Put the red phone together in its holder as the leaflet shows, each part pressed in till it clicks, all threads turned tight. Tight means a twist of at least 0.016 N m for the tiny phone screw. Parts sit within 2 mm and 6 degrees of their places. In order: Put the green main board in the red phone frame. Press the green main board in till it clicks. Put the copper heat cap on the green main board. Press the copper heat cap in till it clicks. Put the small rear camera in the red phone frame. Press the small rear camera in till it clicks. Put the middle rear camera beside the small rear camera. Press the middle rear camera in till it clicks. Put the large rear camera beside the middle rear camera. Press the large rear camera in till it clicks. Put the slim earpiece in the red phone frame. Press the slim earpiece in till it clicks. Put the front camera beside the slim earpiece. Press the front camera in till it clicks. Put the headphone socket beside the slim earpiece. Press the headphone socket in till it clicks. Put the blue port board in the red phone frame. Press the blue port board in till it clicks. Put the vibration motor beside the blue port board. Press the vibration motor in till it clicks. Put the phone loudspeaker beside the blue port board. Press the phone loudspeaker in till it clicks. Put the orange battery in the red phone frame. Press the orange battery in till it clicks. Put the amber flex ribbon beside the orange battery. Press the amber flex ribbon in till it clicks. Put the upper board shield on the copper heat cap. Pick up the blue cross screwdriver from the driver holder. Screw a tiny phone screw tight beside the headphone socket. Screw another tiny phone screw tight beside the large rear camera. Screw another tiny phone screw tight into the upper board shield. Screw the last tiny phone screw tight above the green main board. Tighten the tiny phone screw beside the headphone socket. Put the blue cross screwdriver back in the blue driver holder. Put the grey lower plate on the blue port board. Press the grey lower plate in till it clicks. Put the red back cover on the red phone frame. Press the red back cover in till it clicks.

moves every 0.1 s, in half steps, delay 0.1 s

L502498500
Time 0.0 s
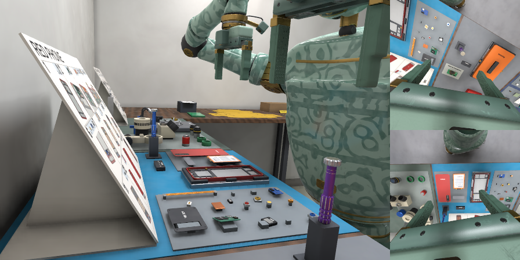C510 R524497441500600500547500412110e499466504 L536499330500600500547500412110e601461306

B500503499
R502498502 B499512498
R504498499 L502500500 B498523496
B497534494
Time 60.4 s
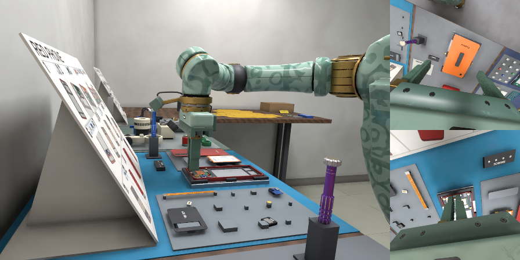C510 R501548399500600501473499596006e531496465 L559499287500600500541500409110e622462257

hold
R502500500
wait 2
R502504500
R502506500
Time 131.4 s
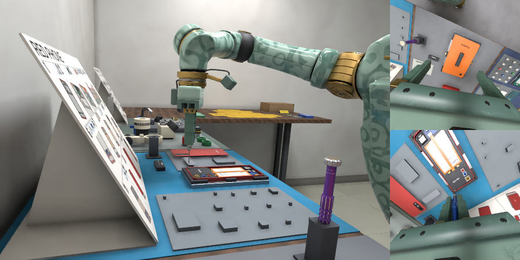C510 R499535407499600500489500401013e535470469 L559498287500600500541500409110e622462257

Re508460483
hold
hold
hold
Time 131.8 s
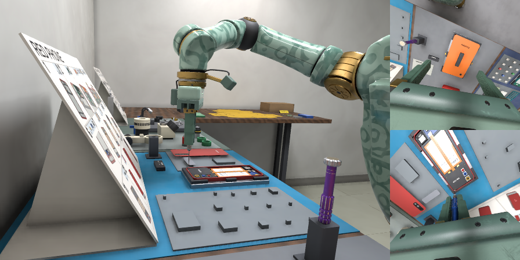C510 R499536407499600500489500401013e537462466 L559499287500600500541500409110e622462257

R502504500
R502512500500504500500e494516503
R500512502500524500500e491532509
R501506504500546500500e494532513
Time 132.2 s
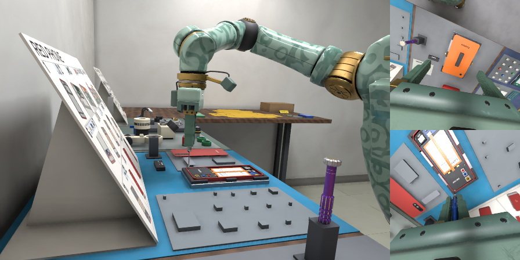C510 R499537407499600500488500401013e537463466 L559499287500600500541500409110e622462257

R500500502500554500500
R502498500500556500500
R504500499500556500500
R504500499500556500500
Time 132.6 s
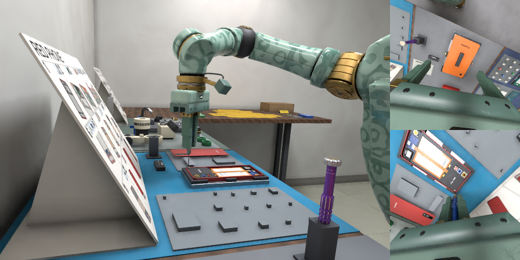C510 R499538408500600500452500412013e536468468 L558499287500600500541500409110e622462257

R502500500500556500500
R502498502498556500500
R501498504498556500500
R501500504500556500500
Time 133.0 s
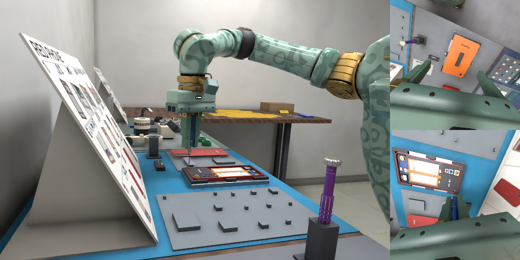C510 R499538408500600500420500439013e536469468 L558499287500600500541500409110e622462257

R500500502500558500500
R500498500500558500500
R500500500500556500500
R502502500500556500500
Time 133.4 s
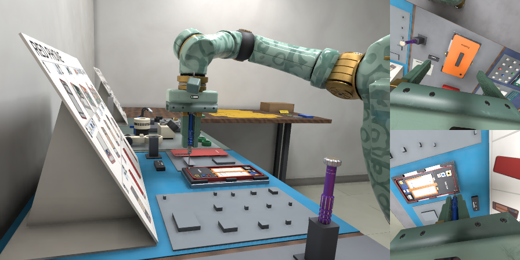C510 R499538408500600500402500478013e536470469 L559499287500600500541500409110e622462257

R506500499500556500500
R506500499500556500500e500498500
R504500499500556500500
R502500502500556500500
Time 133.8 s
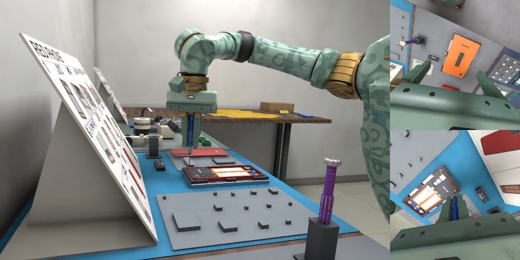C510 R499538408500600500402500520013e535471469 L558499287500600500541500409110e622462257

R500500502500556500500
R498498502500552500500
R498500500500532500500
R500500500500506500500
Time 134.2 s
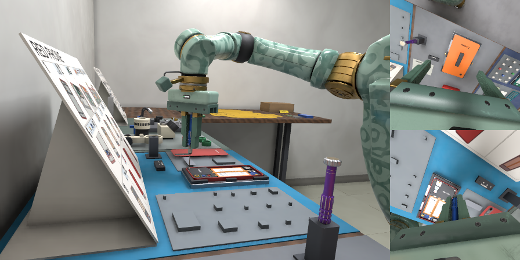C510 R499538408500600500418500558013e535471470 L559499287500600500541500409110e622462257

R502500500500474500500
R502500500500450500500
R502500500500440500500
R502502502500438500500
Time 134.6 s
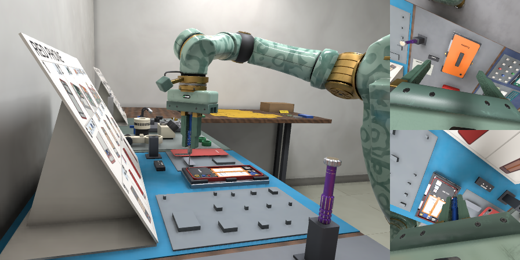C510 R499538408500600500411500546013e535471469 L559499287500600500541500409110e622462257

R502500502500438500500
R500498502500438500500
R498500500500438500500e499490496
R496500499500438500500
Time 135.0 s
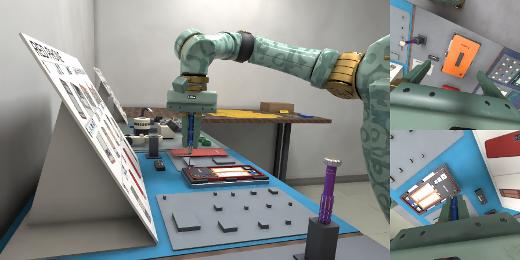C510 R499538408500600499400500501013e536471469 L559499287500600500541500409110e622462257

R498500498500438502500
R500500500500438502500
R500500500500438500500
R500500500500438500500
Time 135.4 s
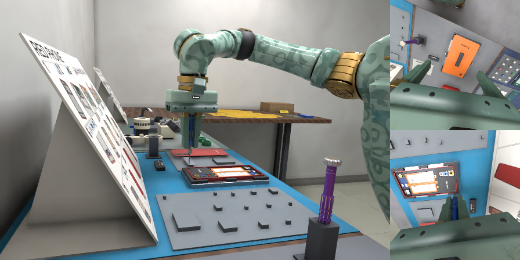C510 R499538408500600500410500455013e536469468 L559499287500600500541500409110e622462257

R500500500500440500500
R500502500500440502500
R500502500500438500500
R500502500500438500500
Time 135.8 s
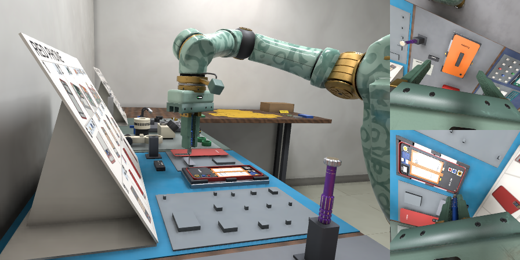C510 R499538408500600500439500420013e535469468 L559499287500600500541500409110e622462257

R500502498500438500500
R502502500500438500500
R500502500500438500500e501492496
R500502500500442500500
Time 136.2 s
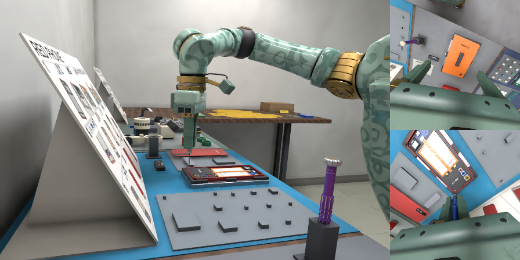C510 R499538407500600500482500402013e535468468 L559499287500600500541500409110e622462257

R500502500500464500500
hold
hold
R500500502
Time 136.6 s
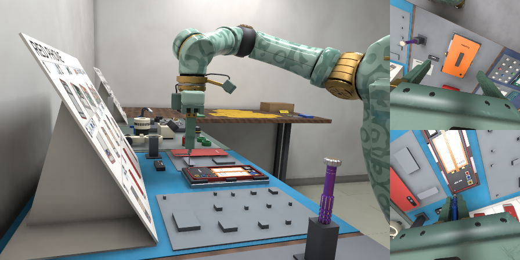C510 R499538407500600500510500400013e536467467 L559499287500600500541500409110e622462257

R500498502498506502500
R500498502500526502500
R500500502500548500500
R500500500500560500500
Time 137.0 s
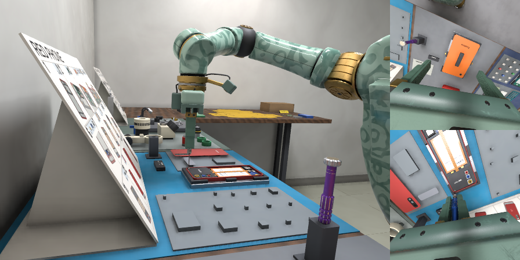C510 R499538408499600500502500400013e536467468 L559499287500600500541500409110e622462257

R500498500500564500500
R502500500500564500500
R504500499498562500500
R504500501498560500500
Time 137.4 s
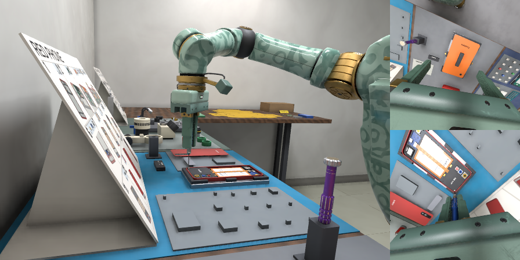C510 R499538408500600500457500410013e536468468 L558499287500600500541500409110e622462257

R502498502500560500500
R500500502500562500500e500498498
R500500502500562500500
R499498504500562500500
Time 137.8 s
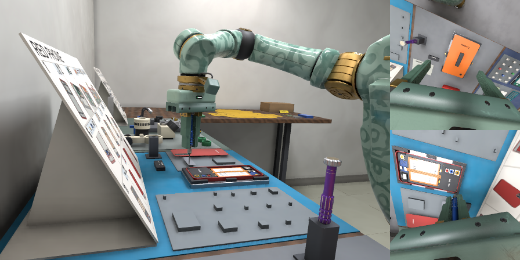C510 R499538408500600500421500438013e536469468 L558499287500600500541500409110e622462257

R498498502500562500500
R500500500500562500500
R504500499500562500500
R506500499500562500500
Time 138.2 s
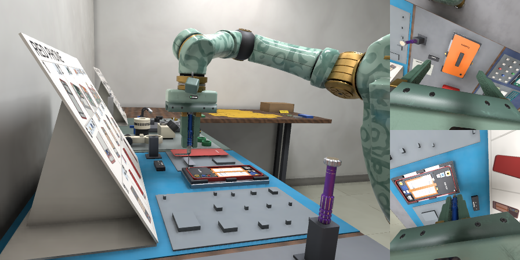C510 R499538408500600500402500481013e535470469 L558499287500600500541500409110e622462257

R506498499500560500500
R504498501500560500500
R502500502500562500500
R500500502500562500500
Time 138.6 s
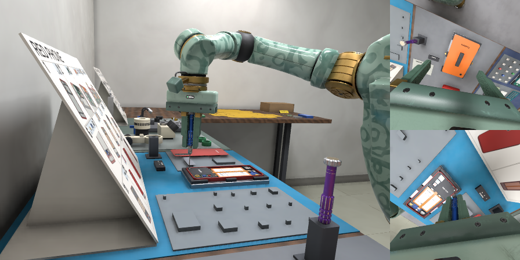C510 R500538408500600500403500526013e535471469 L558499287500600500541500409110e622462257

R498498500500558500500e500498500
R498500498500536500500
R500500498500508500500
R502498500500476500500
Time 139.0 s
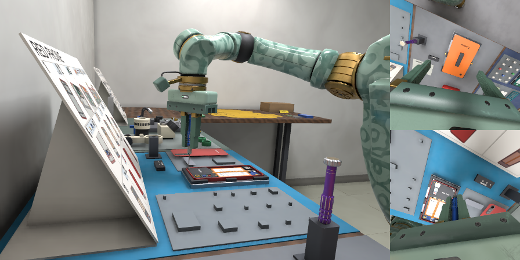C510 R499538408500600500421500561013e535471469 L558499287500600500541500409110e622462257

R504496501500450500500
R504498501500440500500
R502500502500438500500
R500500502498438500500
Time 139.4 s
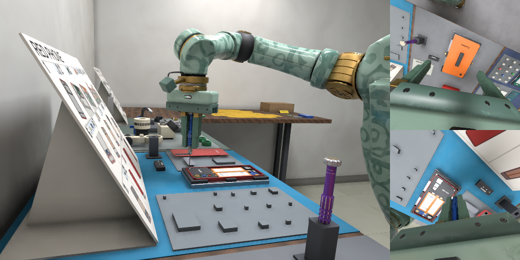C510 R500538408500600500406500535013e535471469 L559499287500600500541500409110e622462257

R498498500500438500500
R498500500500440500500
R498500498500440500500
R500500500500438500500
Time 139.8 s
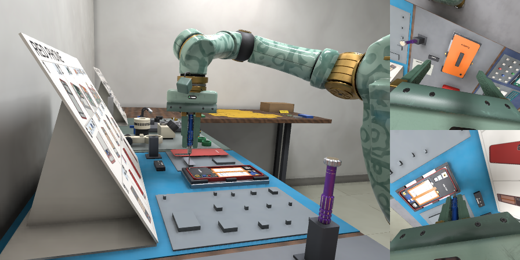C510 R499538408500600500401500489013e535470469 L558499287500600500541500409110e622462257

R502498500500438500500e500492498
R502498500500438500500
R502498500500438500500
R500500502500438500500
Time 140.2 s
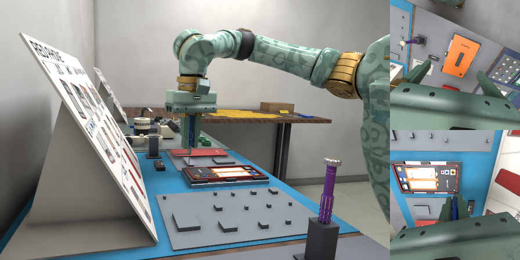C510 R499538408500600500416500446013e535469468 L558498287500600500541500409110e622462257

R500500500500440500500
R500500500500440500500
R500500498500438500500
R502500498500438500500e501492496
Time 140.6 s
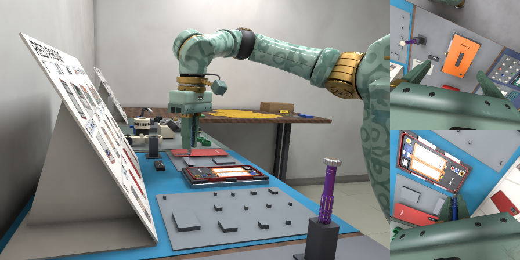C510 R499538408500600500449500414013e535469468 L559499287500600500541500409110e622462257

R502500498500438500500
R502500500500438500500
R502500502500442500500
R502500502500464500500
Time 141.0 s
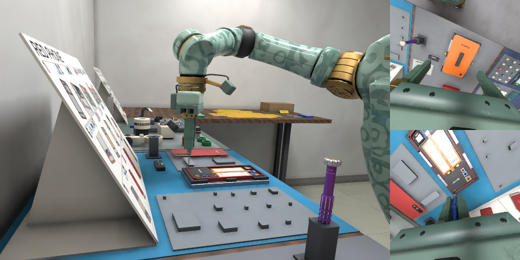C510 R499538407500600500493500400013e536468467 L559499287500600500541500409110e622462257

hold
hold
R500494500
R500488500
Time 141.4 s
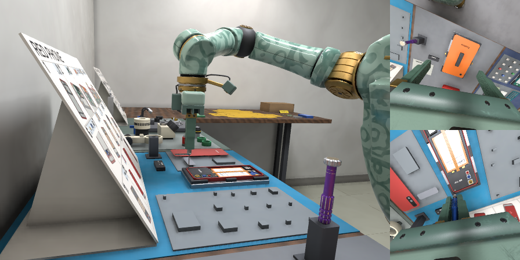C510 R499538408499600500509500400013e536467468 L559499287500600500541500409110e622462257

R502484500
R502486500
hold
hold
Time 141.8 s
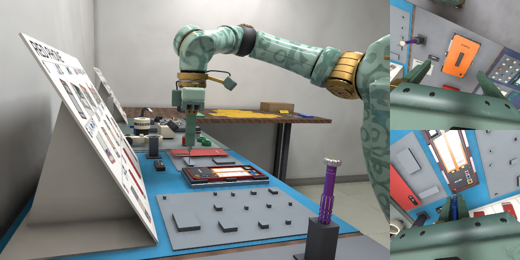C510 R499536407500600500509500400013e536466468 L559499287500600500541500409110e622462257

hold
R500506500
R502512500498506500500
R502510502498540500500
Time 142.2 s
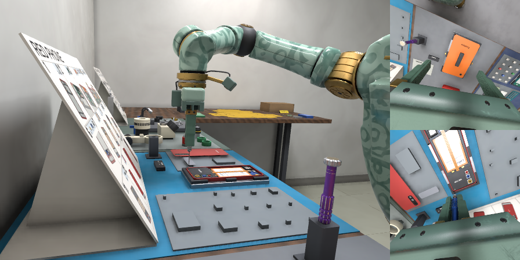C510 R499537407500600500508500400013e536467467 L559499287500600500541500409110e622462257

R501506504500576500500
R500502502500594500500e500502500
R500500500500598500500
R502500500500598500500
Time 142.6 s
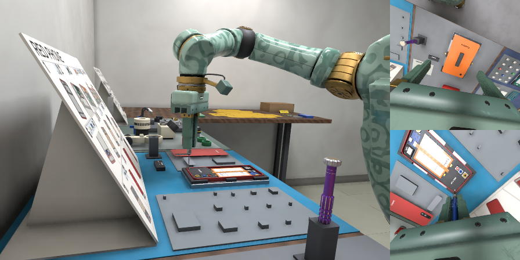C510 R499538408500600500454499411013e536468468 L558499287500600500541500409110e622462257

R502500502500598500500
R504500501500596500500
R504500501500584500500
R502500502500516500500
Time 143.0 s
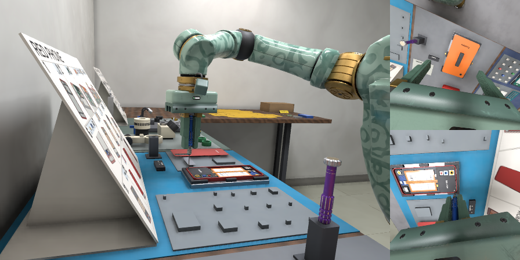C510 R499538408499600500407499463013e535470468 L558499287500600500541500409110e622462257

R502500502500444500500
R500500500500410500500e501492494
R500500500500402498500
R500500500500402500500
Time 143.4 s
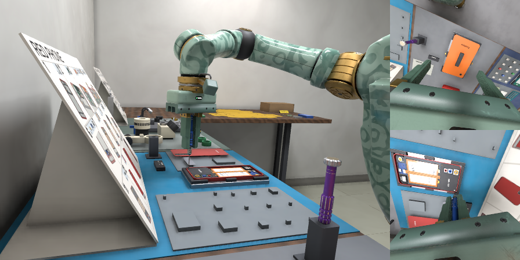C510 R499538408499600500428499431013e536469469 L559498287500600500541500409110e622462257

R500500498500402500500
R500500498500402500500
R502500498500410500500
R502500500500444500500
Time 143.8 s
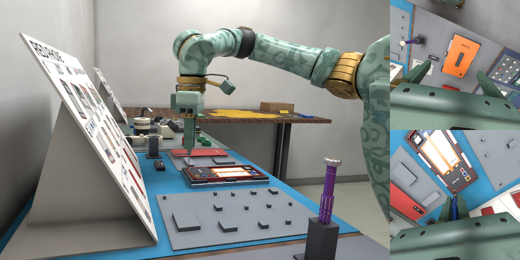C510 R499538407500600499493499400013e536468468 L559499287500600500541500409110e622462257

R502500500500480500500
hold
hold
hold
R500494502
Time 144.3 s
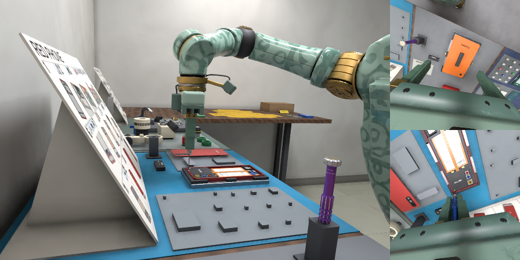C510 R499538407500600499509500400013e536468468 L559499287500600500541500409110e622462257

R500488502
R502486500
R502486500
hold
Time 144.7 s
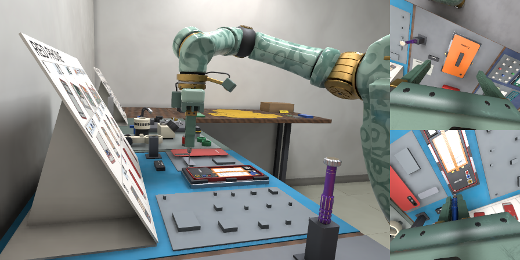C510 R499537407500600499509499400013e536467468 L558499287500600500541500409110e622462257

hold
hold
R502506500
R502512502500504500500e499496496
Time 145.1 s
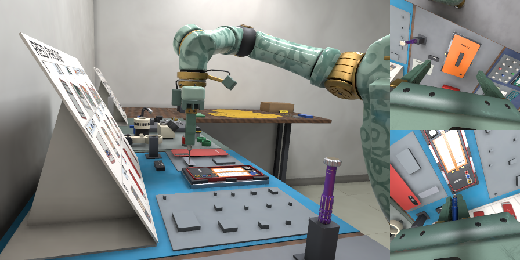C510 R499536407500600499509499400013e536467468 L558499287500600500541500409110e622462257

R500510502500526500500e500498498
R500504502500550502500
R500502502500560500500
R500498500500562500500
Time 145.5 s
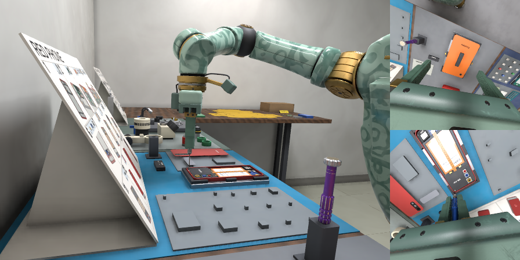C510 R499538408500600500490500401013e536467468 L559499287500600500541500409110e622462257

R502498500500562500500
R504500499500560500500
R504500501500560500500
R502498502500562500500
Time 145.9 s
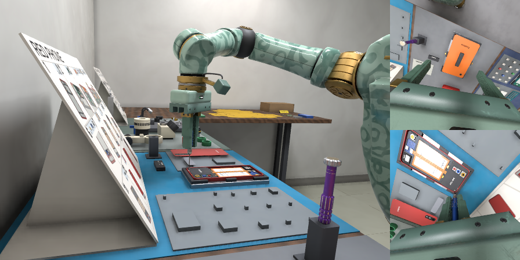C510 R499538408500600500447500415013e536468468 L559499287500600500541500409110e622462257

R500498502500562500500
R500500502500562500500
R500500502500562500500
R500498502500562500500
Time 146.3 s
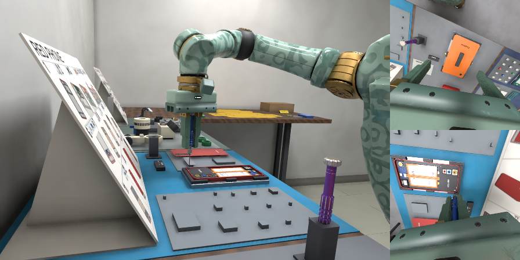C510 R499538408500600500414500449013e535469469 L558499287500600500541500409110e622462257

R502498500500562500500
R504500499500560502500e498496500
R504498499500560502500
R504498499500562500500
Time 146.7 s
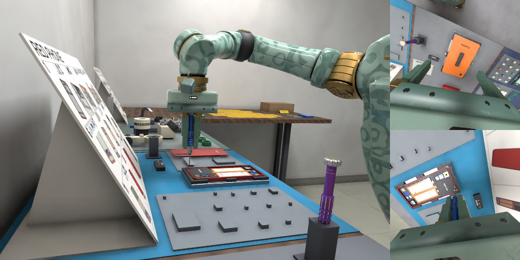C510 R499538408500600500400500492013e535470469 L558499287500600500541500409110e622462257

R502498502500562498500
R503500504500562500500
R500500502500562500500
R500498500500558500500
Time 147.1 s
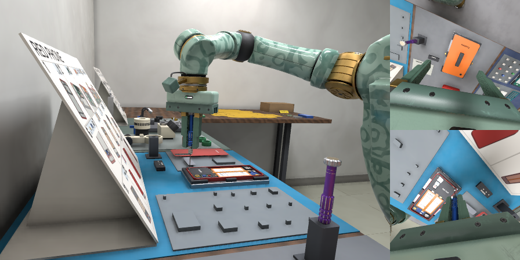C510 R500538408500600500407500538013e535471469 L558499287500600500541500409110e622462257

R498498500500536500500
R500500500500508502500
R502498500500476502500
R504496499500450500500
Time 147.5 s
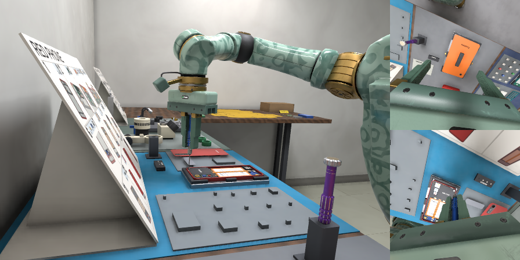C510 R499538408500600500421500561013e535472469 L558499287500600500541500409110e622462257

R504498499500440498500
R502500502500438500500
R500500502500438500500
R498498500500440500500
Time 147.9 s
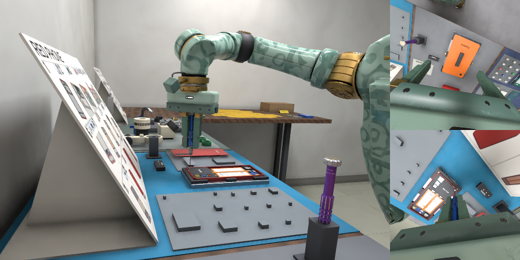C510 R500538408500600500403500524013e535471469 L558499287500600500541500409110e622462257

R498498498500440500500e499490496
R498500498500438500500
R500500500500438500500
R502498500498438500500
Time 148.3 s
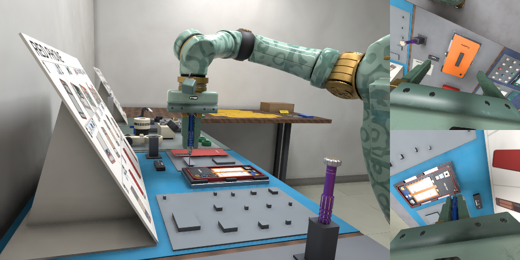C510 R499538408500600500402500479013e535470468 L559499287500600500541500409110e622462257

R502498500498438500500
R502498500500440500500
R502500500500440500500
R500500500500438500500
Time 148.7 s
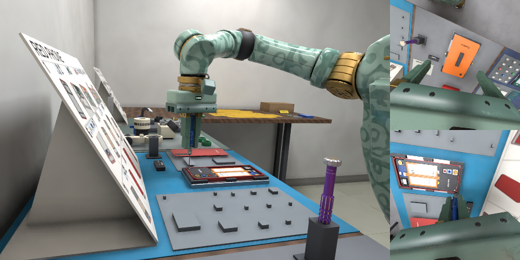C510 R499538408499600500422499437013e536469469 L558499287500600500541500409110e622462257

R500500500500438498500
R500500498500438498500e501490494
R502500498500438500500
R504500499500440500500
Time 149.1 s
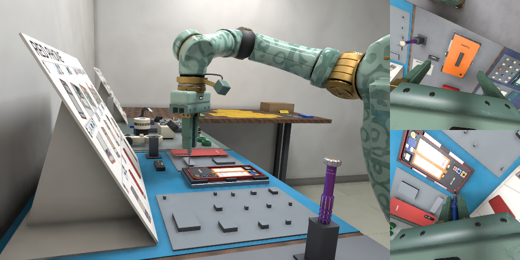C510 R499538408500600500459500409013e536468468 L558499287500600500541500409110e622462257

R504500499500440500500
R502500500500442500500
R502500500500464498500
R502500502500488498500
